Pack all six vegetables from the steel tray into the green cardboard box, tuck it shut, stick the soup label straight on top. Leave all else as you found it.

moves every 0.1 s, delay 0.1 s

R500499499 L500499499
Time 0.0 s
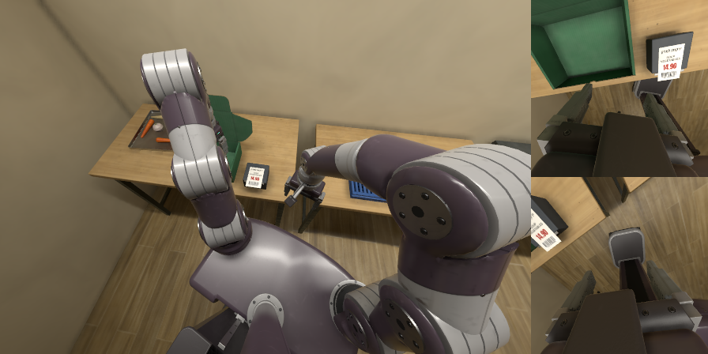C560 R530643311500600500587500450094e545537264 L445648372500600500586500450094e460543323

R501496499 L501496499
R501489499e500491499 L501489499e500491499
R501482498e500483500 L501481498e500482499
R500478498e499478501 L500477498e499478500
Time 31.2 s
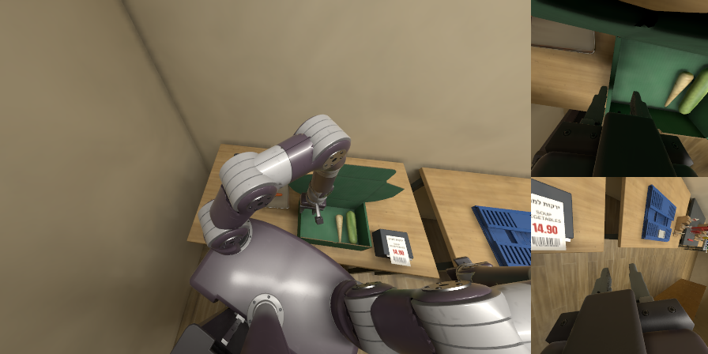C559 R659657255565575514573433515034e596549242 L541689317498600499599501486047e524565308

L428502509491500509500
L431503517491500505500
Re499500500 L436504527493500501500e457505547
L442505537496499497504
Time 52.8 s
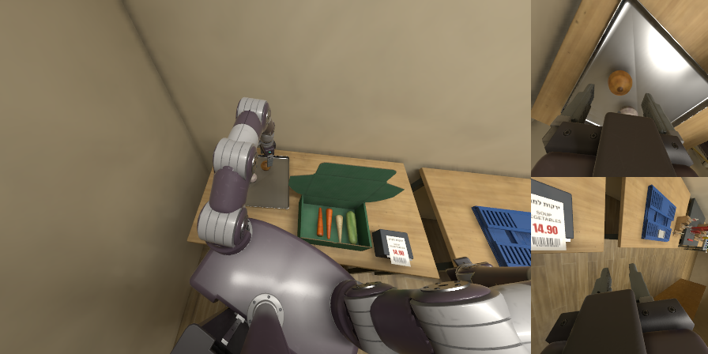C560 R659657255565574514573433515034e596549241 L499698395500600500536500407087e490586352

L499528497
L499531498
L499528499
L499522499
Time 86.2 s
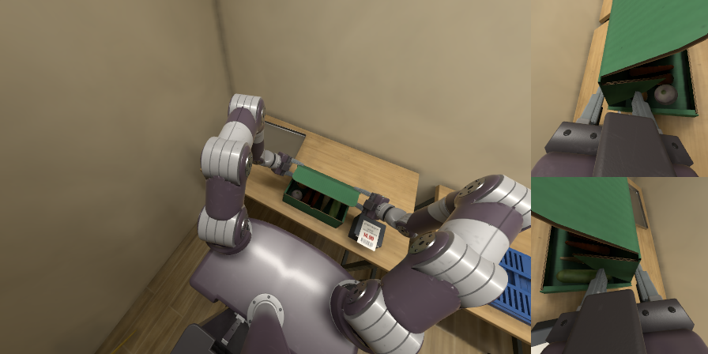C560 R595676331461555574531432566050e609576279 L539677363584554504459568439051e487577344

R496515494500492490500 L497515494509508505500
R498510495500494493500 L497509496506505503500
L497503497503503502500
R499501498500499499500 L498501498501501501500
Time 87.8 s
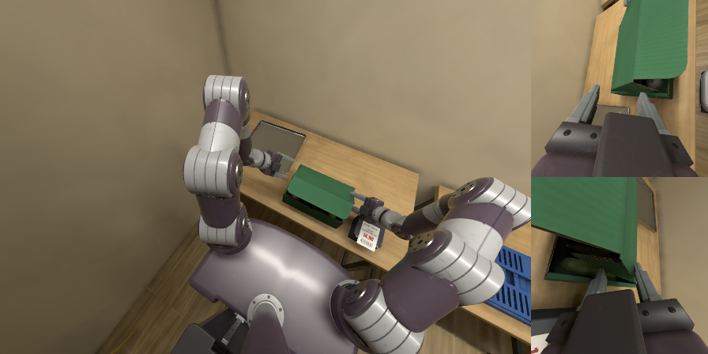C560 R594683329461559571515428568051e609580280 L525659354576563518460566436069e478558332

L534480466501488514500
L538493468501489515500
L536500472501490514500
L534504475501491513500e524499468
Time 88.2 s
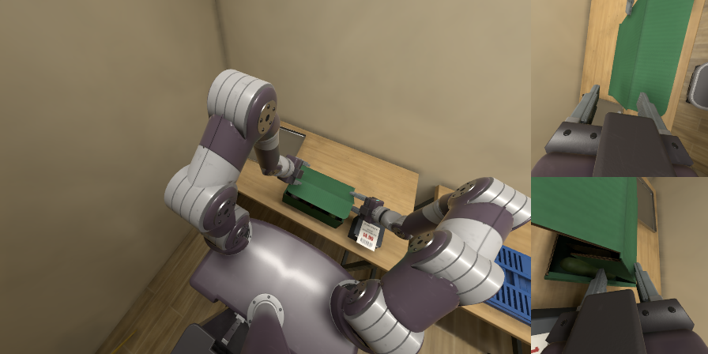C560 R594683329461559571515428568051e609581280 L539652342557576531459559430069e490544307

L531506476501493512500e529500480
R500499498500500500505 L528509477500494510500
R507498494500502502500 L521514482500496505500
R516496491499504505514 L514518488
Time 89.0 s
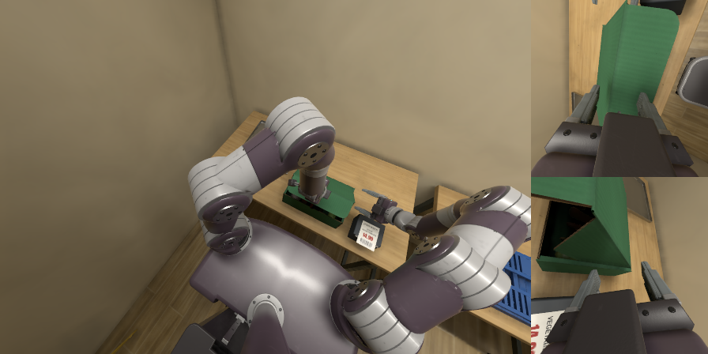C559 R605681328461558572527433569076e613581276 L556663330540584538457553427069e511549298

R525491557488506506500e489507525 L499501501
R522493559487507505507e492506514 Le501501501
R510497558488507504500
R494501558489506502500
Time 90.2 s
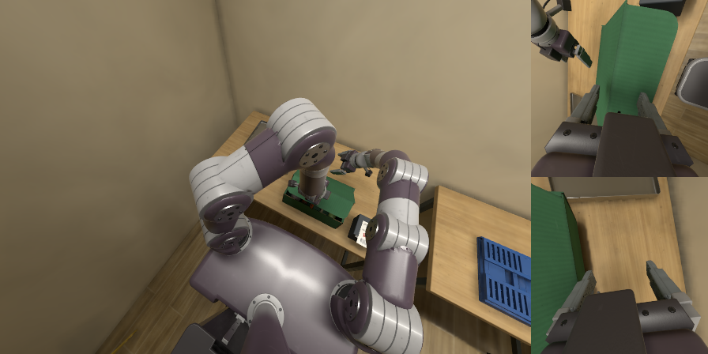C560 R590690382473584547547469583093e586597305 L556664329540584537458552426069e512550297

R485519500
R488516499
R492509499
hold
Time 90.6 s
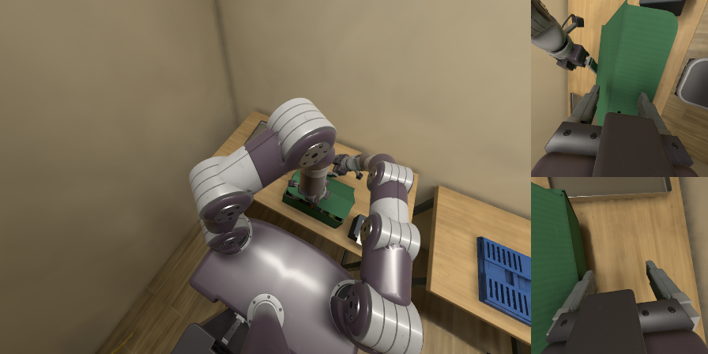C560 R585698383473584547547469582092e583603307 L556664329540584537458552426069e512550298

hold
hold
L499506499501500499500
L499512499
L500517499501500499500
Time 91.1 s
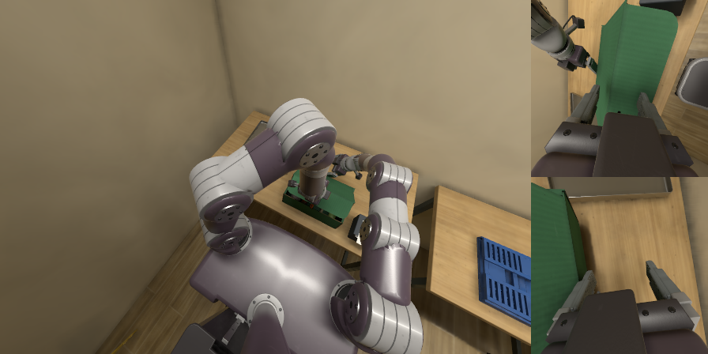C560 R584698383473584547547469583092e582603307 L556665329540584537458553426069e513551298

L500519501
L501521503
L502520505501500500492
L503518506
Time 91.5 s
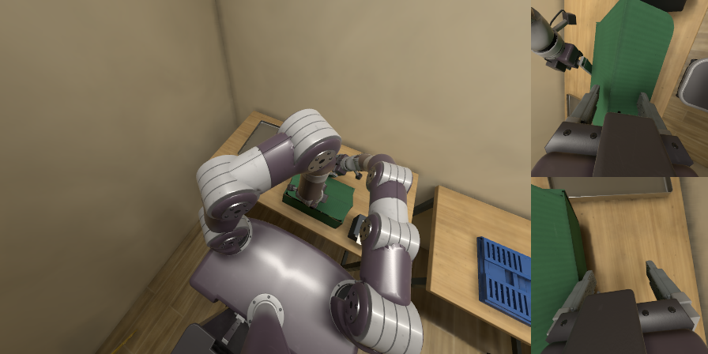C560 R584698383473584547547469583092e582603307 L556673330541583537458554426069e517558300

L503517506501500500488
L502516505500500501500
L502516505499500501500
L501515503499500501497
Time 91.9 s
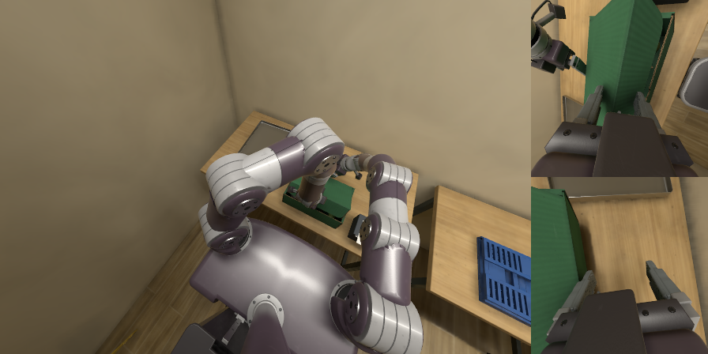C560 R584698383473584547547469582092e582603307 L557681331540584537458553427057e522564303

L501515502499500501500
L501514501499500501500
L501512502499499501500
L500508501499500501490
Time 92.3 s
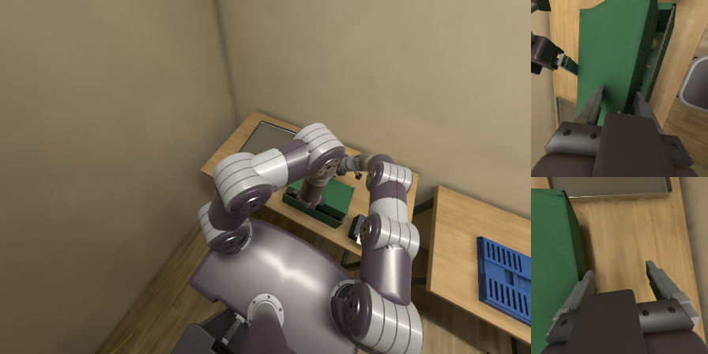C560 R585698383473584547547469582092e582603307 L558687332539585536457551425056e525569305

L500503500499500501507
L499500498498500502500
L498499497496499504522
L497499495492499507500
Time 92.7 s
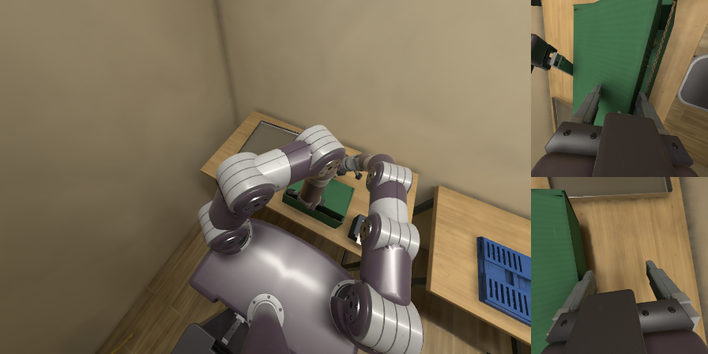C560 R584698383472584547547469582092e582603307 L557689332537587534456549424064e525571306

R499499497500500499495 L494500491489499510509
R503492496 L493502489489499510500
R508482495501500499488 L494505489491499509500
R514471490502500499500 L496512492494499505500
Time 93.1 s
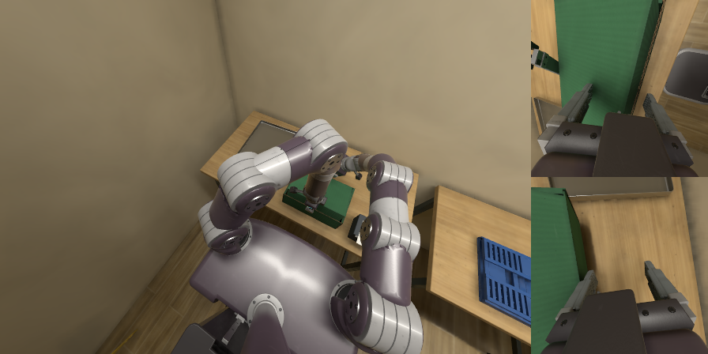C560 R584698382473584547547469583087e582602307 L556689329527593524453535419093e526568306

R517464484502500499492 L497519494
R519464473503500498500 L498520497
R519468463504500497493 L498517498
R519475452504501495500 L498513498
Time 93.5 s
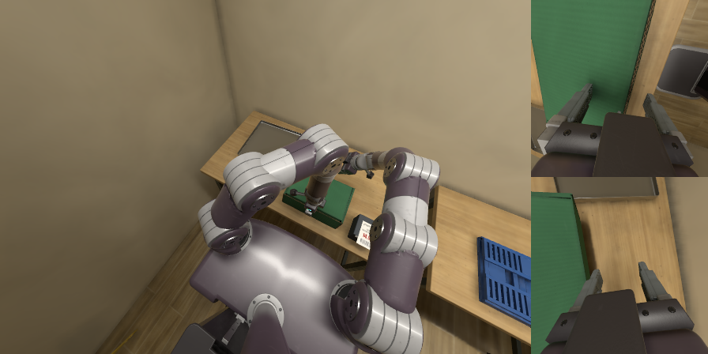C560 R592684376475583550547465581067e586586302 L555697327520596518452526416093e528573308

R517481443504501494493 L499510499
R516484438505501493500
R515486438505501494493 L499503499
R515488438505501494500
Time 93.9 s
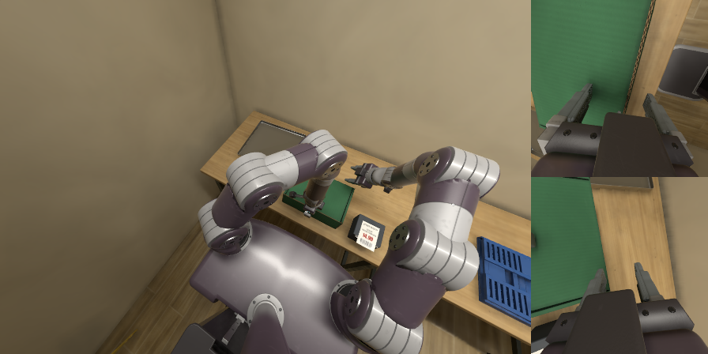C560 R599676357482581556545457578053e590569290 L555700327521596519452527416094e529577308

R515489439505501493494 L499502499499500501500
R513493438505501493500
R511497438506501492497
R508502440508499489500
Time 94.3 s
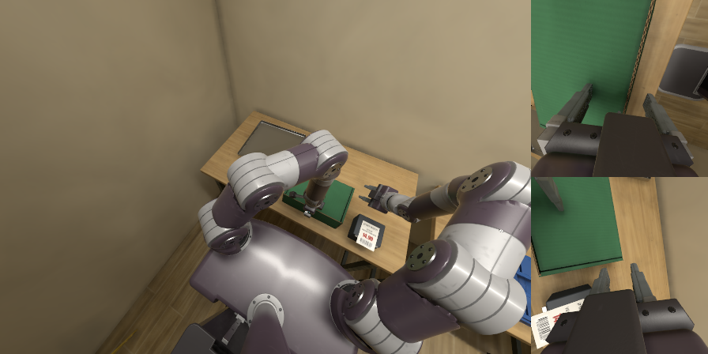C560 R606671332491577563542446573040e595561274 L555700327521596519452527417094e530577309

R506506442510497487497
R505510443510496486500
R504513444511497485500
R502515445511497485500
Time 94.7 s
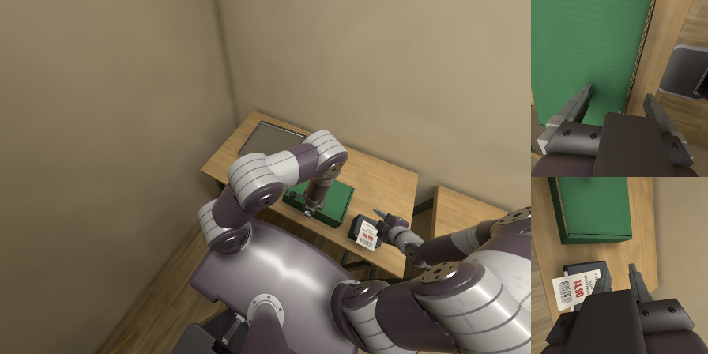C559 R609672307501569572531431566034e602565257 L555700327521596519452527417094e530577309

R501514449510497486496
R500510460508498489500
R499506474506499493500
R498503487503499496500
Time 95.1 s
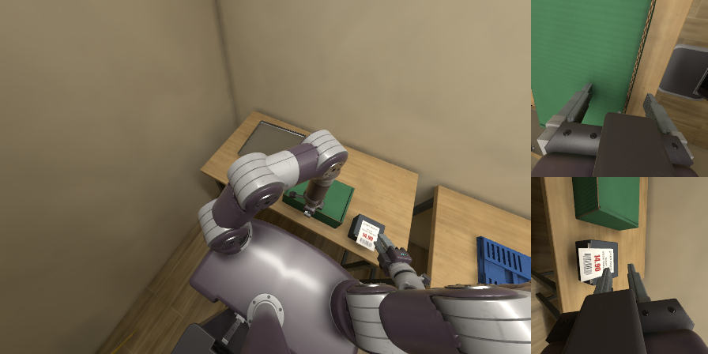C559 R611679283511555583511417554030e611578235 L554700327521596520452527416094e529577309

hold
hold
Re518502501
hold
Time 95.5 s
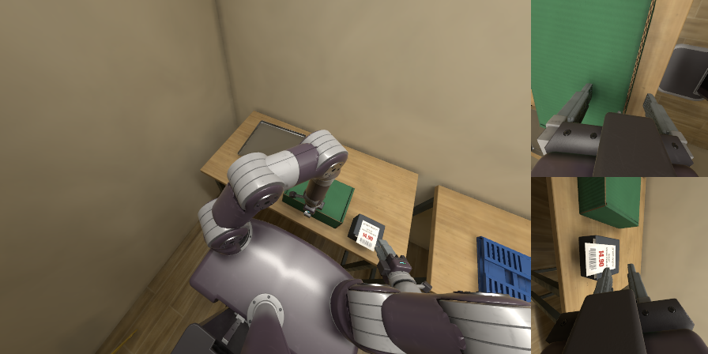C559 R610680279512553584507415552030e612581229 L555700327521596519452527417094e530577309

hold
hold
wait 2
R499500501
Re510502502
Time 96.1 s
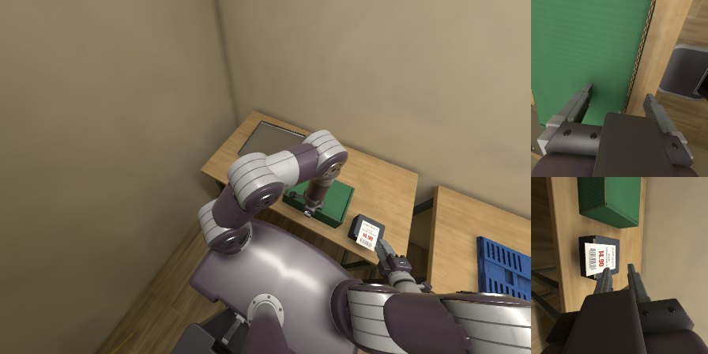C559 R610679279512553584508415552030e614581229 L555700327521596519452527417094e530577309

R499500501
hold
Re504500501
hold
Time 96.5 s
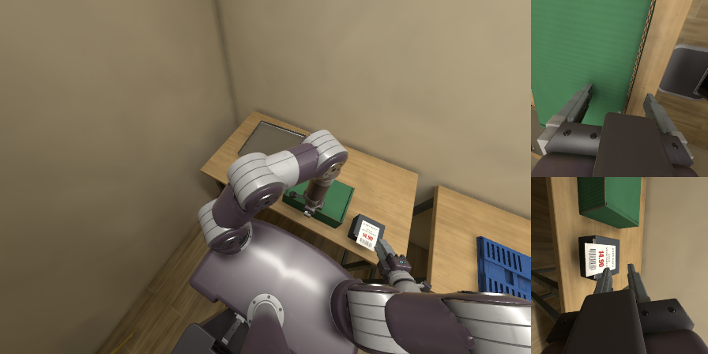C559 R610680280512553584507415552030e615582230 L555700327521596520452527417094e529577309

R498502499502500500500 L499496500498501499489
R498507497505500499500 L499485501498501497500
R497514495510500498500 L497473506498502495482
R497522491516500498500 L494466513497502494500
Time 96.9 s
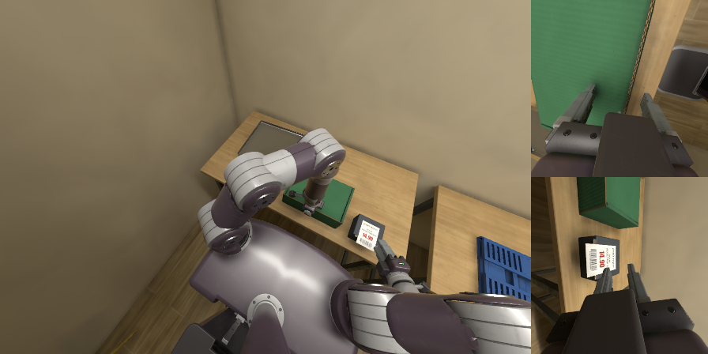C560 R610681279512550586507413549030e616585227 L554698327523596518452527417083e527575309

R496527489521500497500 L489467524497502493482
R495530488523500496500 L485473534498503492500
R495529493522501497500 L482479540498503491481
R497526502519501497500e493566494 L481482543497503491500e487493523
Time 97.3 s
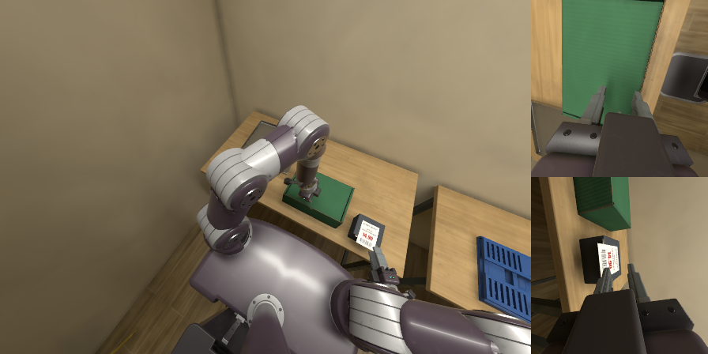C559 R609692275513523596503403523030e618613214 L551685337533593514452529417049e516564316

R498520511515500498495 L480483544497503491482
R500511516508500499500 L479483544497504490500
R501504518503501499494 L481484540498503491489
R501501517 L484488532499502493500
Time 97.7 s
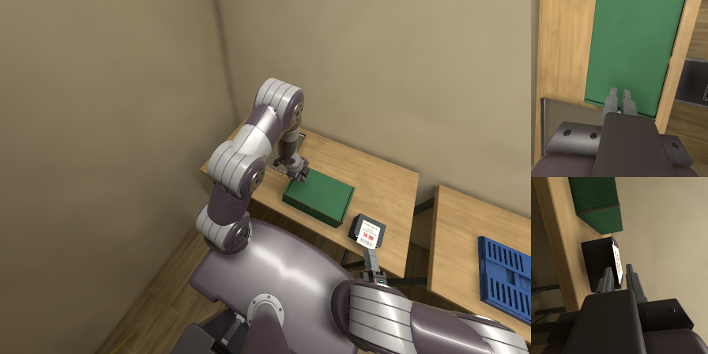C559 R609700278513500599500400500025e615633216 L543676355546588508452532418011e504559331

R501500511500501500480 L490491520499502496500
R500499504 L495495508
R500499500500500500500 L498498501
R500499501
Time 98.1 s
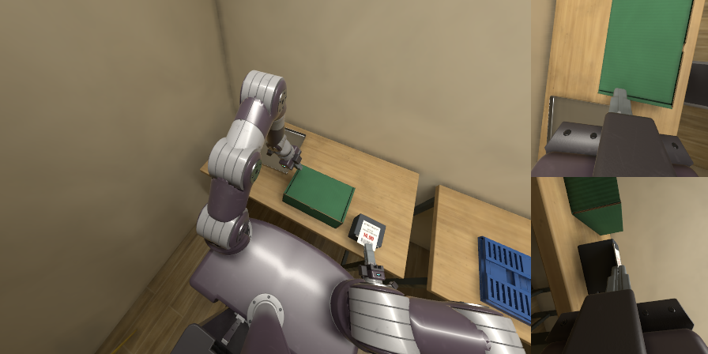C560 R610700283514500599500400500000e617634222 L539673364552585505452534419000e498559336

hold
hold
hold
hold
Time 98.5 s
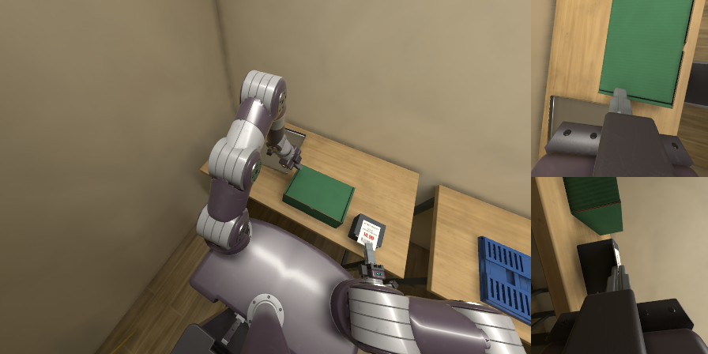C560 R610700283514500599500400500000e617634222 L539673364552585505452534419000e497559336

hold
hold
R499492499
R499484499
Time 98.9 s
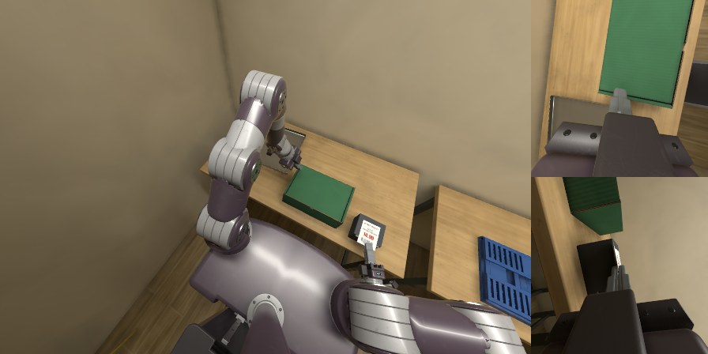C560 R610700283514500599500400500000e617634223 L539673364552585505452534419000e497559336

R498473499
R498465500
R495463507
R491466517
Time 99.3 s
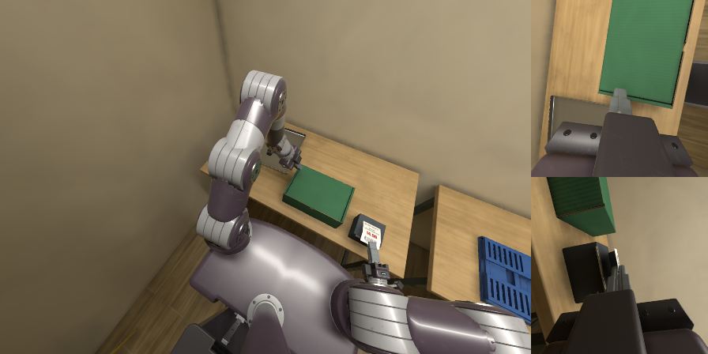C560 R609690283514500599500400500000e619624222 L539673364552585505452534419000e497559336

R485478529500500500500
R480489538
R476497541500500501500
R474500541499500501500
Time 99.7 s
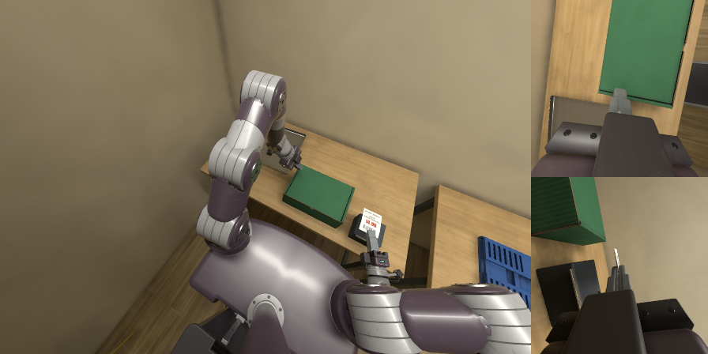C560 R604681295514501599500400501000e619616239 L539673364552585505452534419000e497559336

R471501539
R468500537
R464501534499500500500
R461501531e434498557 L500500499
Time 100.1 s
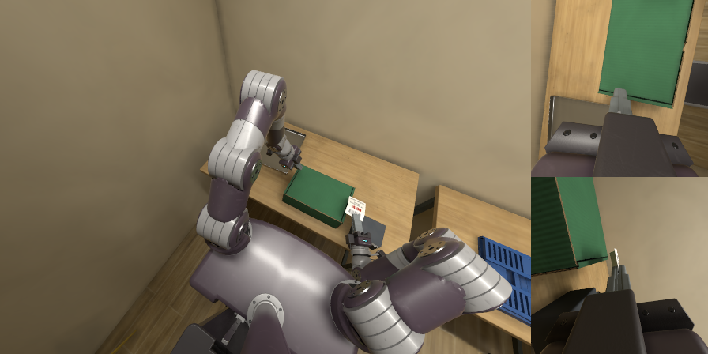C560 R595681309514502599501400502000e607617268 L539673364552585505452534419000e497559336

R459501527499500500500e422494542 L506501497
R458500525e418492529 L514503493
R457500523e420492517 L524507489
R459501521499501501500 L533510486
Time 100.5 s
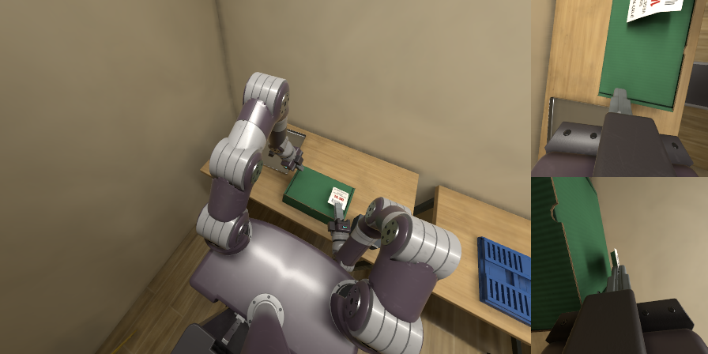C560 R577683324514504599501400503000e578616287 L542674363552585505452534419000e500560335

R466504517 L538511484
R475508513498500501500 L538511484
R486513508497500502500 L534513485
R493516504495500503500e491502491 L528514487e513509497
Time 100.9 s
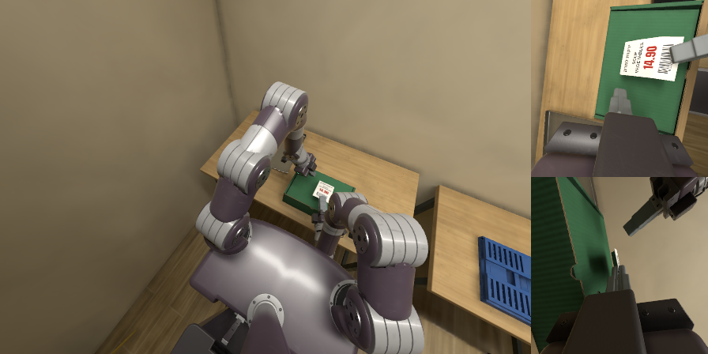C560 R564683331514505599503400504000e554614291 L555678358552586505452534419000e511565332

R497516500495500502500 L522516489e519515498
R499513498496500502500 L518516490
R500508499 L513515491
L509512494
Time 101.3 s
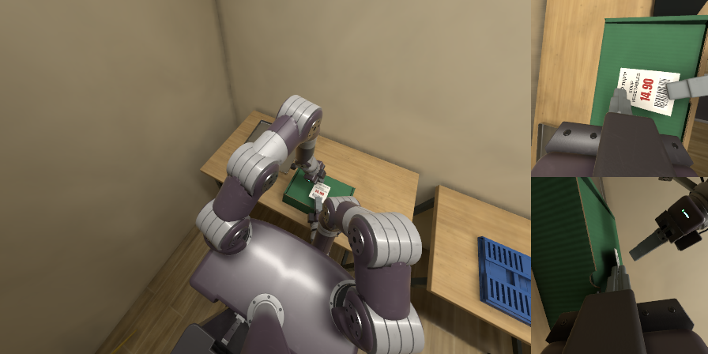C560 R560691333514511598506401511000e551617289 L567686352551586505452534419000e519572330

R499499499499500500500 L505506496
hold
hold
hold
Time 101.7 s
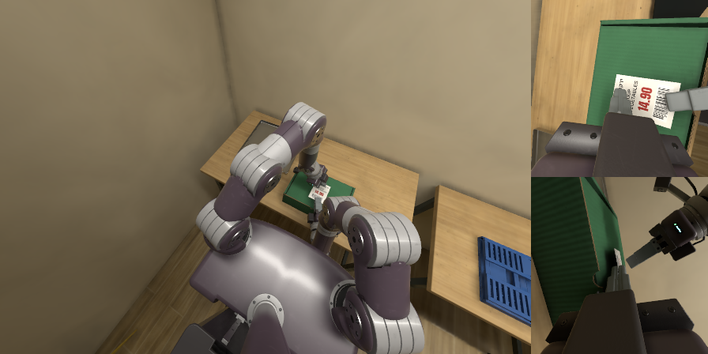C560 R560691333514513598507401512000e551617289 L569689351552585505452534419000e522575329

hold
hold
R501499499
hold
hold
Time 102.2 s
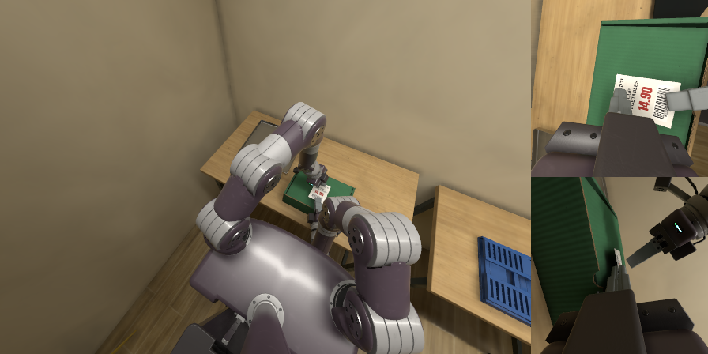C560 R561691333514513598507401512000e552617289 L569689351552585505452534419000e522575329

hold
L500503499
L500506499
L500507499
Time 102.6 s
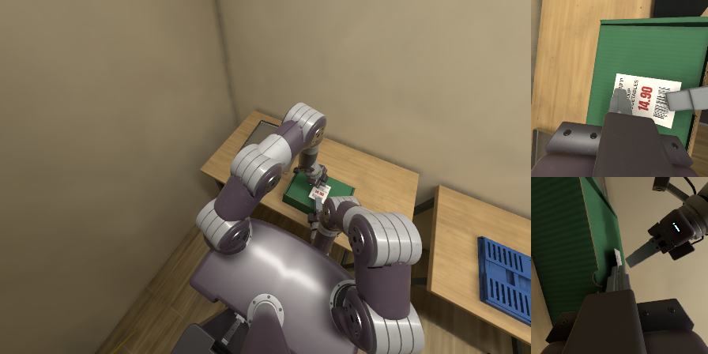C560 R561691333514513598507401512000e552617289 L569690351552585505452534419000e522575330

L500508499
L500508498
L500506498
L500503499
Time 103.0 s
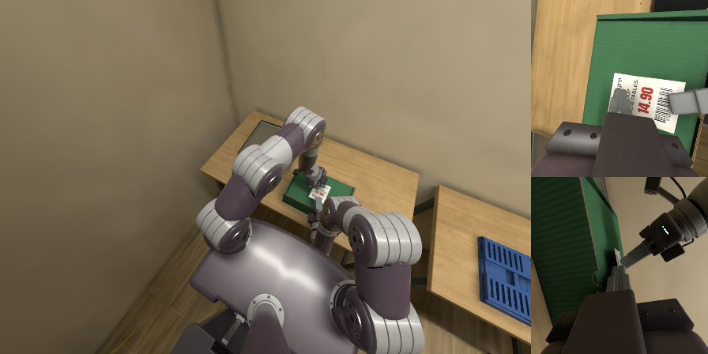C560 R561691333514513598507401512000e552617289 L570694351552585505452534419000e523578330

hold
hold
R500497499500500500510
R500496498500499500512 L500502499
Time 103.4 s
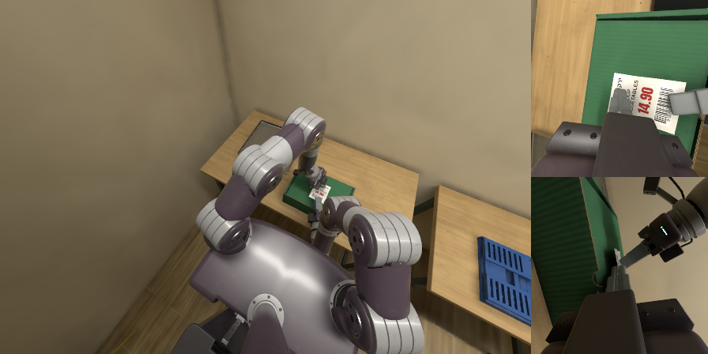C560 R561691333514513598507401512000e552617289 L570694351552585505452534419000e523579330

R501496493500497500500
R502497488501495501505
R504497484501493501500
R507497481500492501507
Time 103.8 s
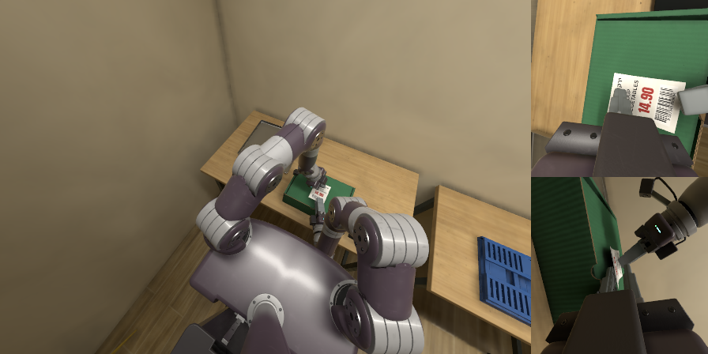C560 R562690330509513599507401512017e556616288 L570694351552585505452534419000e523579331

R514494482499491500500
R522493484497492499508 L500501499
R526490489497492498500 L499497497
R528489492496492498507 L497492494
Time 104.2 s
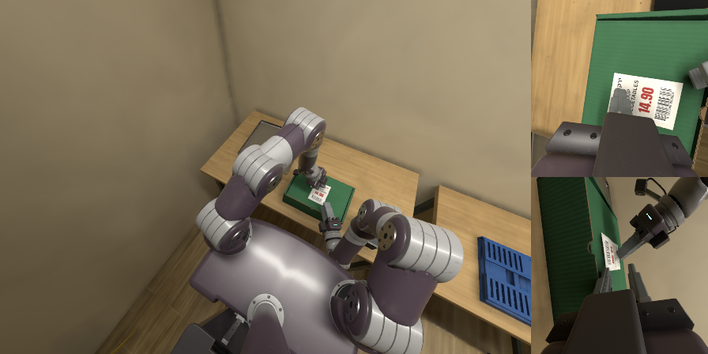C560 R568688323498516599505401516031e574614284 L570694351552585505452534419000e523579331

R528488493496492497500 L492491487
R527488493496492497507 L489492482
R527489493496492497500 L489499482
R527490493495493498505 L491506486
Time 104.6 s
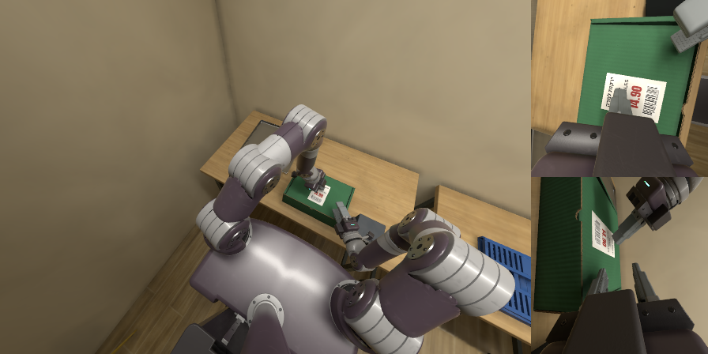C560 R580683320488522597499402522045e594604273 L566691345552585506452534419000e522575328

R524492494496494498500 L495510492
R519493496497495498500 L497509497
R510495498 L499505499
L498501499
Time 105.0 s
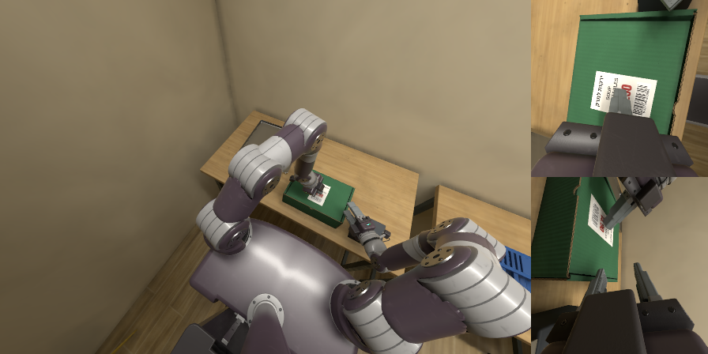C560 R589680318481527594495404526050e602596265 L565694343552585505452534419000e522577327

L497497497
L495493494
L492491487
L489493482
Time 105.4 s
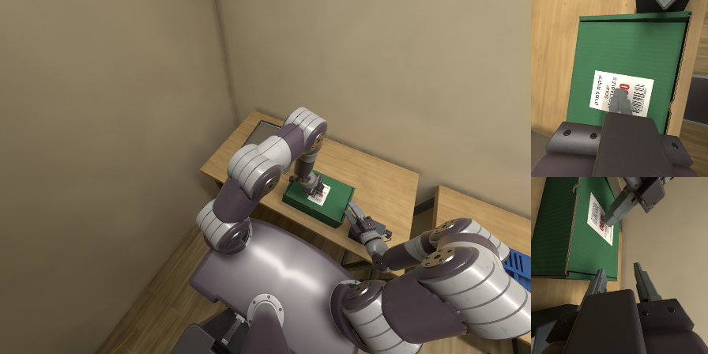C560 R590680318480527594495404527050e603596264 L564693341552585505452534419000e522576326

L489499482
L491505486
L495509493
L498509497
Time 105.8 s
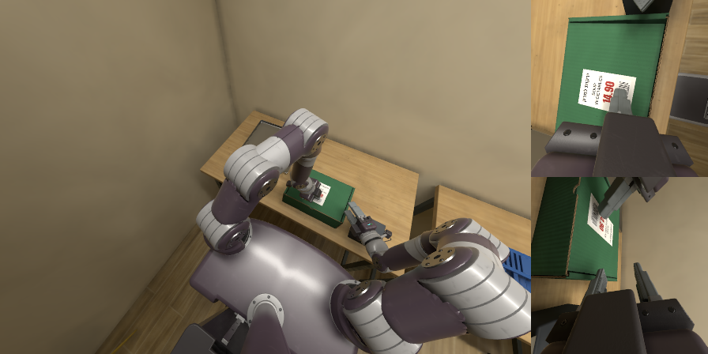C560 R590680318481527594495404527050e603596264 L560693335552585505452534419000e522575324

L499506499
hold
hold
hold
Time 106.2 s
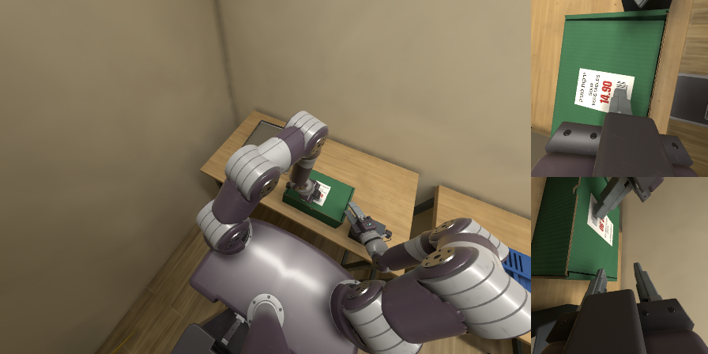C560 R590680318481527594495404527050e603596264 L560695335552585506453534419000e522577324

hold
hold
hold
R498499500
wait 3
R502497499498500499505 L498495499
